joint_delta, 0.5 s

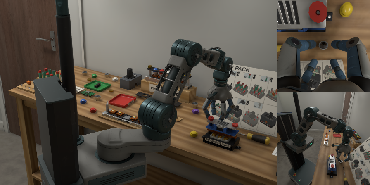R joints 24 -43 30 90 0 61 -56, 616 69 78, -1 0 -100, 27 96 0, 61, tips 0 -40 157, 40 0 157, 0 40 158, -40 0 157. Torso joints 588. Base. Camera -407 -1154 875, 41 82 -40, 90 -45 0

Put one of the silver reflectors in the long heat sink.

R504495506512504480498490t500504500i495500500m500494500r504500500 B500500500
